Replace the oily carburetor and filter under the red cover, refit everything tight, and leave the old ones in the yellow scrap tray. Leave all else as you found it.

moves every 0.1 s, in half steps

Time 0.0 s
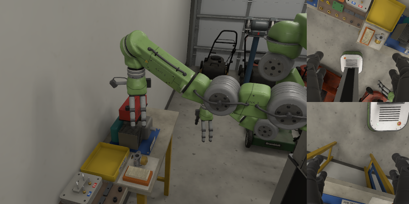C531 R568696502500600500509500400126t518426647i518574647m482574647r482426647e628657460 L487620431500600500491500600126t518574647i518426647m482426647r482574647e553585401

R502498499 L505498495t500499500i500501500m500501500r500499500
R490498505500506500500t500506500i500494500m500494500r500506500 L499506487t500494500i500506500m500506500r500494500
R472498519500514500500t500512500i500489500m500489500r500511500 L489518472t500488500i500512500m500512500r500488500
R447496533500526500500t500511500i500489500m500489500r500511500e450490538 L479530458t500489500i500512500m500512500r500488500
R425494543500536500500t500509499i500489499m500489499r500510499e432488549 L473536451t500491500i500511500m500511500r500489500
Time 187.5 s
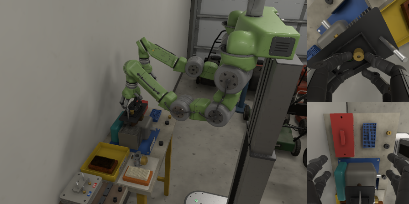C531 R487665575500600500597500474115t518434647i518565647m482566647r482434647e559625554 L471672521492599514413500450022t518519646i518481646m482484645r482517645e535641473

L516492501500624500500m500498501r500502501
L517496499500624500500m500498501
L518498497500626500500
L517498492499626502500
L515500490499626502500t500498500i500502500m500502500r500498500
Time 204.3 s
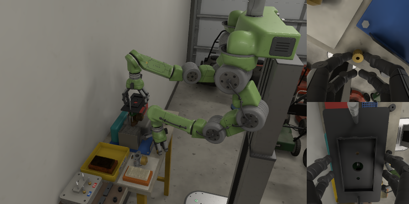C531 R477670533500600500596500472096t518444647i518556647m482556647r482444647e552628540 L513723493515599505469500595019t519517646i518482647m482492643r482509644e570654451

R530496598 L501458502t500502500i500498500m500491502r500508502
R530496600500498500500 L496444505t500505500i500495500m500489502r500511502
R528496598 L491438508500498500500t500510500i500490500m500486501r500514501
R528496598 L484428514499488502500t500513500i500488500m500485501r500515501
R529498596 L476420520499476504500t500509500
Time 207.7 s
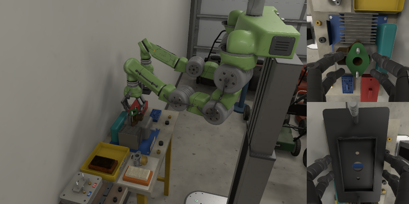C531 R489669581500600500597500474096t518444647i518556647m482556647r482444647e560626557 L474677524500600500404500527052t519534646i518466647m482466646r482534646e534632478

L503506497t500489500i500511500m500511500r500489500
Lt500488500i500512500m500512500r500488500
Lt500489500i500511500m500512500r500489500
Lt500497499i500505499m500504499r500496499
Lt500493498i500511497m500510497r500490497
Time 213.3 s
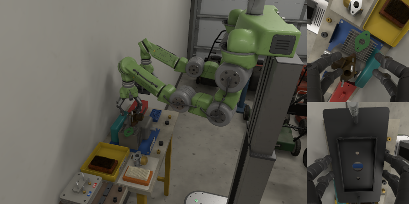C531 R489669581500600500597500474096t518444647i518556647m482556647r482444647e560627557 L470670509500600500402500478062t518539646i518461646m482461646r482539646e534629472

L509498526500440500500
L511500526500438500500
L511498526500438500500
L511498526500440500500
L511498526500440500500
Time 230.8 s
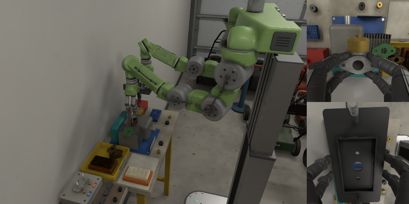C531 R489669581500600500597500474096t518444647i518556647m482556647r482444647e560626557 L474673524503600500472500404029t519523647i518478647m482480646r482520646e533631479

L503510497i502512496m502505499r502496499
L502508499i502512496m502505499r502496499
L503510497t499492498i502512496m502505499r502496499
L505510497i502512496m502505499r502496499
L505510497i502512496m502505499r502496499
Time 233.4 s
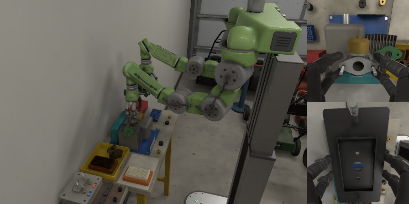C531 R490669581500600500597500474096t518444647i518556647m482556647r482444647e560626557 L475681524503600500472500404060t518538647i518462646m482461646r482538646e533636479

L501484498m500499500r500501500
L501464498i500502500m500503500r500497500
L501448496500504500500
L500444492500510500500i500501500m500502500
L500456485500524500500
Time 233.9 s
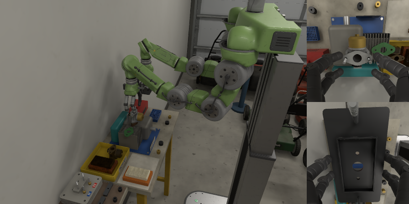C531 R489669581500600500597500474096t518444647i518556647m482556647r482444647e560626557 L474671523503600500467500405057t519536646i518464646m482463646r482536646e533630479

L496476476500544500500
L496494470500556500500
L495498467501562502500
L493500467501564502500t500498500i500503500m500503500r500497500
L493498467502564501500t500490499i500514498m500514498r500486498
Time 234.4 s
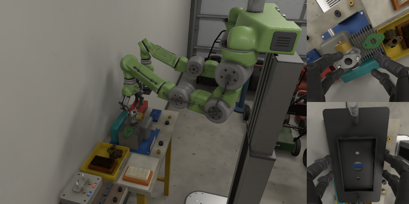C531 R489669581500600500597500474096t518444647i518556647m482556647r482444647e560626557 L472670516501600499425501434054t519535646i518465646m482465646r482535646e534627475

L495498467500562500500t500497500i500504500m500504500r500496500
L495500467500562500500t500501500i500498500m500499500r500502500
L494506469501564502500i500494501r500506501
L493514467502564501500
L495526467502562501500
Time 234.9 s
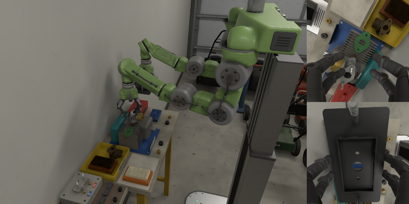C531 R489669581500600500597500474096t518444647i518556647m482556647r482444647e560626557 L470672508501600500401501485052t519534646i518467646m482467646r482534646e535626471

L494540469500562500500
L495562474499554502500
L496584478499542502500
L499588483502528501500
L501570490502516501500
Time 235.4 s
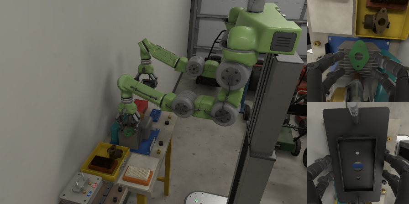C531 R489669581500600500597500474096t518444647i518556647m482556647r482444647e560626557 L469690502501600500403501524052t519534646i518466646m482467646r482534647e537633467

L501540496
L502518499
hold
Rt501518500i499472499m499472499r499529499
hold
hold
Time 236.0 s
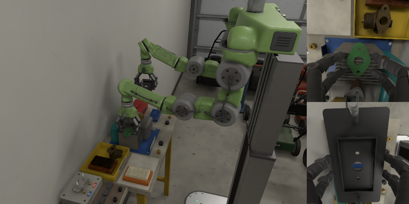C531 R489669581500600500597500474096t519444647i518556647m482556647r482444647e560626557 L469694502500600500403500525052t519534646i518466646m482467646r482534647e537636467

L501506498500504500500
L498512499t500498500i500503500m500502500r500497500
L500510500499504502500t500492500i500508500m500508500r500492500
L501502498499502502500t500488500i500512500m500511500r500488500
Lt500488500i500512500m500511500r500488500
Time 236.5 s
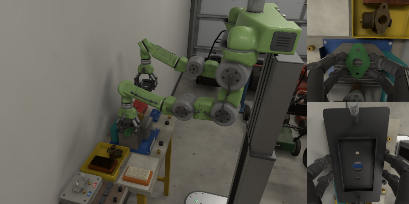C531 R489669581500600500597500474096t519444647i518556647m482556647r482444647e560626557 L468696503500600500404500527039t519527646i518473647m482473646r482527647e537636467

Lt500499500i500502500m500501500r500498500
L502500499t500496499i500508498m500507499r500492498
Lt500493498i500511496m500511497r500488496
Lt500491498i500513496m500512497r500487496
Lt500493498i500514496m500513496r500485496
Lt500492497i500515495m500515495r500484495
Lt500491497i500516495r500483495
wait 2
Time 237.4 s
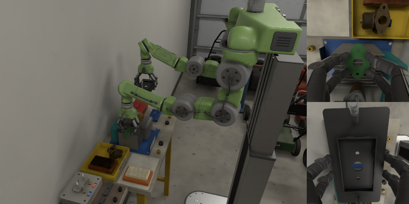C531 R489669581500600500597500474096t519444647i518556647m482556647r482444647e560626557 L468696502500600500404500527027t519520646i518477646m482477646r482523647e537636467

L502480499
L502456499
L502436501
L502432499
L502430499
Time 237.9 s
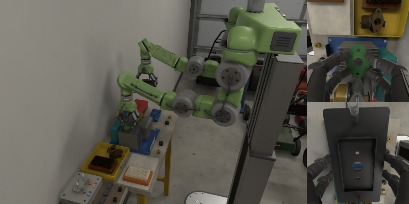C531 R489669581500600500597500474096t519444647i518556647m482556647r482444647e560626557 L468683502499600500404499527027t519520646i518478646m482477646r482523647e537632467

L502428501
L505430512
L509434526
L519444551
L525454574500498500500
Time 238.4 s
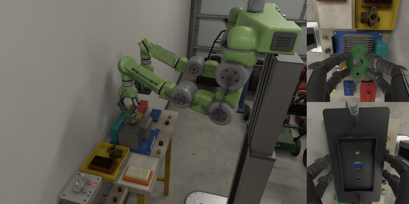C531 R489669581500600500597500474096t519444647i518556647m482556647r482444647e560626557 L470667510500600500404500527027t519520646i518478646m482477646r482523647e536623470

L528474583
L527494574
L518518547
L509532519
L504526501
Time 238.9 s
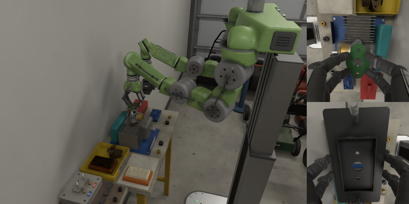C531 R489669581500600500597500474096t519444647i518556647m482556647r482444647e560626557 L475669524500600499404500526027t519520646i518478646m482477646r482523647e535623478

L501508496
hold
hold
hold
L502504499
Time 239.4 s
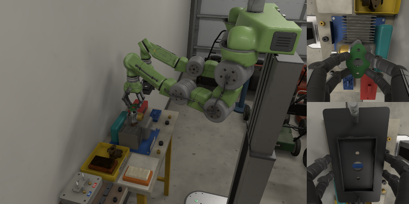C531 R489669581500600500597500474096t519444647i518556647m482556647r482444647e560626557 L474670524500600500404500526027t519520646i518478646m482477646r482523647e535624478

L502508499501498498500
L503510497
L501508496
L503508497
L502508499
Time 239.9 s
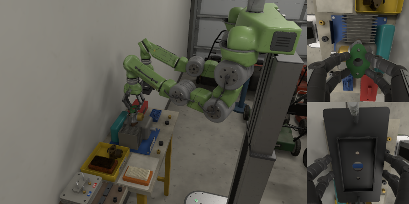C531 R489669581500600500597500474096t519444647i518556647m482556647r482444647e560626557 L474672524501600500403501526027t519520646i518478646m482478646r482523647e535625478

L502510499
L503510497
L503508497
L503508497
L502510499
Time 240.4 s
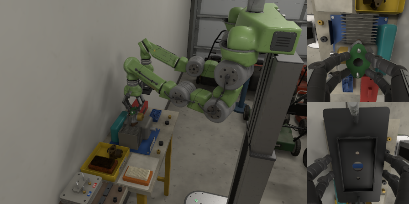C531 R489669581500600500597500474096t519444647i518556647m482556647r482444647e560626557 L474675524501600500403500526027t519520646i518478646m482478646r482523647e535626478

L502510499
L502508499
L503506497
L503504497
hold
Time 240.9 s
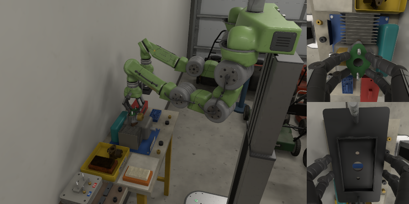C531 R489669581500600500597500474096t519444647i518556647m482556647r482444647e560626557 L474677524500600500403500526027t519520646i518478646m482478646r482523647e535628478

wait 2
Rt499518500i501472499m501472499r501529499
Ri501472499m501472499r501529499 Lt499492497
Ri501472499m501472499r501529499 Lt499497498i500509497m500509497r500489496
Ri501472499m501472499r501529499 Lt499506500i500497500m500497500r500501499
Ri501472499m501472499r501529499 Lt500513500i500489500m500489500r500509499
Ri501473499m501472499r501529499 Lt500514501i500487500m500487501r500511500
Ri501473499m501472499r501529499 Lt500508500i500490500
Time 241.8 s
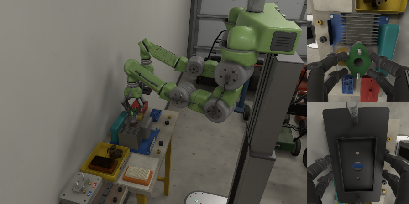C531 R489669581500600500597500474096t518444647i518556647m482556647r482444647e560626557 L475677524501600500403501526046t519532646i518470646m482470646r482530646e535628478

Ri501472500m501472499r501529500 Lt500503500i500496500m500496500
Ri501472500m501472499r501529500 Lr500501500
Ri501473499m501472499r501529499 L501494496
Ri501472499m501472499r501529499 L505478495
R501496496i501472499m501472499r501529499 L511460491500502500500
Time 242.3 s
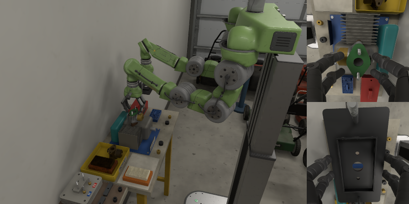C531 R489669581500600500597500474096t518444647i518556647m482556647r482444647e560626557 L475676523501600500403501526052t519534646i518466646m482466646r482534647e535627477

R499488483i501472499m501472499r501529499 L524458480502516501500
R495482467i501472499m501472499r501529499 L538470467504530499500
R489488438i501472499m501472499r501529499 L560490451507546496500
R481498415i501472499m501472499r501529499 L574506438508554494500e559518446
R477504400500502500500i501472499m501472499r501529499 L579528433506558493500
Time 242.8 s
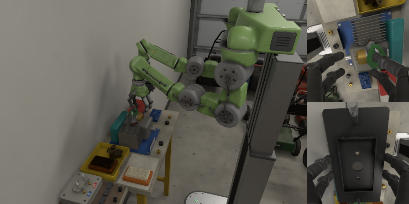C531 R487667570500600500597500474096t518444647i518556647m482556647r482444647e559625553 L486671515502600504415500553052t519534646i518466646m482466646r482534647e546627468

R475504397i501472499m501472499r501529499 L576546437506556493500t500498501i500503500m500503500r500497500
R473506397i501472499m501472499r501529499 L565568446504550493500t500492501i500508500m500508500r500492500
R475508399499502502500i501472499m501472499r501529499 L556584456504542493500t500489500i500512500m500512500r500488500
R475506399i501472499m501472499r501529499 L548592462502536494500t500497499i500504499m500504499r500496499
R477506400i501472499m501472499r501529499 L545594465502532494500t500494498i500510498m500510498r500490498
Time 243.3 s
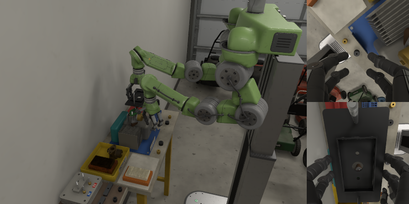C531 R480669544500600501596500473096t518444647i518556647m482556647r482444647e554628543 L502688502510599506444500583035t519526646i518475646m482475646r482525647e561636457

R476504402i501472499m501472499r501529499 L545594467502532494500t500496500i500503500m500503500r500497500
R480506411 L545592467503530497500t500497500i500503500m500504500r500496500
R484506433 L540584470503528497500t500501501i500499501m500499501r500501501
R492508456 L532574476503522497500t500499500i500501500m500501500r500498500
R497504480 L521560485501514498500t500495499i500507498m500507498r500493498
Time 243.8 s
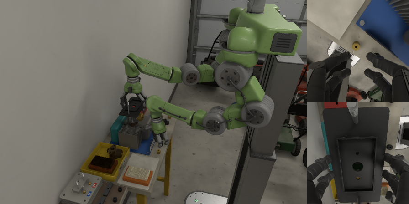C531 R475671524500600501596500473096t518444647i518556647m482556647r482444647e549628535 L512711494515599505467500594029t519523646i518478646m482479646r482521646e569644451

R501502496 L510546495t500499500i500501500m500501500r500498500
R503498503500502500500 L504524501i500498501m500498501r500503501
R503498503500502500500 Lt500502501e505532497
Le505530497
Lr500501500
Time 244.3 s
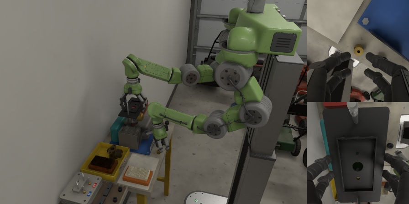C531 R474672523500600500596500472096t518444647i518556647m482556647r482444647e548629534 L513717493515599505469500595028t519522646i518478646m482479646r482522647e570648451

hold
hold
hold
R503498503
L501498502
hold
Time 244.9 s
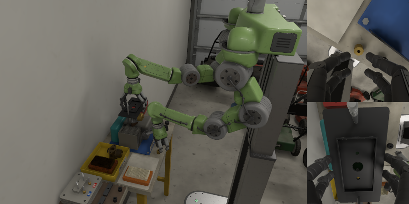C531 R474672523500600500596500472096t518444647i518556647m482556647r482444647e549629534 L513717493516599505469500595028t519522647i518478646m482479647r482522647e570649451

R504498501
hold
hold
R502500501
R499502502
R499506504
